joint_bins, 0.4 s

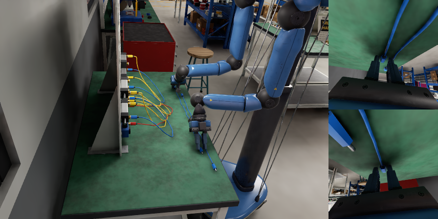R joints 0 -10 95 -40 -86 92, 371 -359 21, 1 -64 -77, 100 2 0, 22. L joints -18 -8 93 -38 -99 107, 365 267 22, -1 65 -76, -100 -2 0, 22. Torso joints 804. Base. Camera 729 1107 783, -17 -83 -54, -99 15 7

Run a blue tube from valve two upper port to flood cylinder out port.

129 129 126 128 129 128 1 128 128 126 128 129 128 1 128 128 128 128
